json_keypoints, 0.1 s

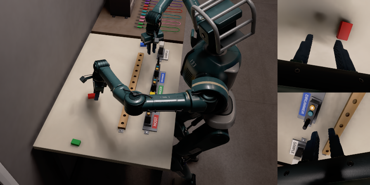R 340 -135 1069, -1 1 -100, 82 58 0, 19. L 601 116 928, 22 8 -97, 36 -93 0, 42. Base. Camera 217 989 1995, 11 -65 -75, -98 -18 1
{"right": {"points": [341.0, -135.9, 1189.4, 323.9, -146.7, 1069.4, 356.2, -124.0, 1069.3]}, "left": {"points": [574.9, 106.4, 1044.7, 612.1, 87.3, 928.0, 589.5, 145.2, 927.8]}, "base": [0.0, 0.0, 0.000]}

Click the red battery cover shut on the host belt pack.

{"right": {"points": [350.7, -199.3, 1185.4, 333.5, -210.9, 1065.5, 365.8, -188.2, 1065.2]}, "left": {"points": [597.5, 73.4, 1029.8, 637.4, 54.2, 914.0, 616.1, 112.6, 913.7]}, "base": [-0.1, 0.0, 0.000]}
